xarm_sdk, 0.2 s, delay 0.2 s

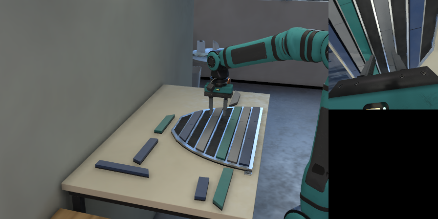R 487 -275 871, -1 0 -100, 99 14 -1, 46. Camera 70 1096 1449, 41 -84 -37, -90 -44 -1
arm.set_servo_cartesian([487.0, -275.0, 871.1, -179.4, 0.1, 98.1])
arm.set_gripper_position(355)

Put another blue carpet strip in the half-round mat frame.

arm.set_servo_cartesian([549.1, -158.3, 870.8, -179.8, 0.1, 97.6])
